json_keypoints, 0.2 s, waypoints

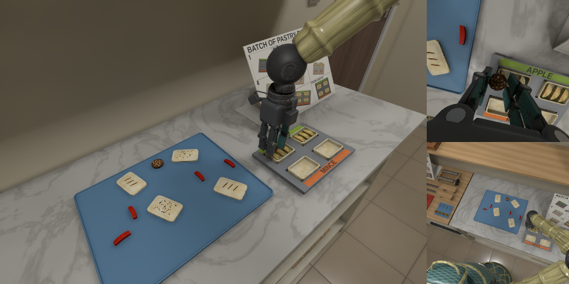R 644 -223 74, 1 1 -100, 3 -100 -1, 34. Base. Camera 333 173 499, 64 -41 -65, -57 -82 -6
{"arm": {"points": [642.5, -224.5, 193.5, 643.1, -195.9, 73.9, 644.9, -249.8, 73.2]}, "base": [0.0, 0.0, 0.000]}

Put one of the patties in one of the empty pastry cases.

{"arm": {"points": [618.3, -270.9, 194.2, 618.3, -244.8, 74.4, 620.0, -295.4, 74.1]}}
